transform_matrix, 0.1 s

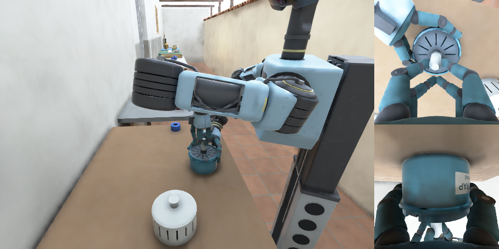R 303 27 58, 7 91 -40, -100 7 0, 111, tips 18 -65 131, 19 63 132, -19 64 131, -19 -67 129. L 317 50 128, 2 -3 -100, -64 77 -3, 15, tips 19 14 131, 19 -18 131, -19 -5 127, -19 5 127. Base. Camera 134 656 525, 33 -83 -45, -93 -37 -1
right matrix: -0.031 -0.997 0.068 0.303 -0.401 0.074 0.913 0.027 -0.916 0.001 -0.402 0.058; gripper: 0.111; thumb: 0.018 -0.065 0.131; index: 0.019 0.063 0.132; middle: -0.019 0.064 0.131; ring: -0.019 -0.067 0.129
left matrix: -0.772 -0.635 0.016 0.317 -0.635 0.772 -0.028 0.050 0.005 -0.032 -0.999 0.128; gripper: 0.015; thumb: 0.019 0.014 0.131; index: 0.019 -0.018 0.131; middle: -0.019 -0.005 0.127; ring: -0.019 0.005 0.127
base: 0.000 0.000 0.000

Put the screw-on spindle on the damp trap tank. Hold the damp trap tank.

right matrix: -0.027 -0.997 0.069 0.303 -0.406 0.074 0.911 0.027 -0.913 -0.004 -0.407 0.058; gripper: 0.097; thumb: 0.018 -0.038 0.136; index: 0.020 0.022 0.135; middle: -0.018 0.031 0.136; ring: -0.019 -0.036 0.135
left matrix: -0.968 -0.249 0.002 0.322 -0.249 0.968 -0.032 0.043 0.006 -0.032 -0.999 0.128; gripper: 0.000; thumb: 0.019 -0.006 0.121; index: 0.019 0.016 0.111; middle: -0.019 0.014 0.115; ring: -0.019 -0.014 0.115
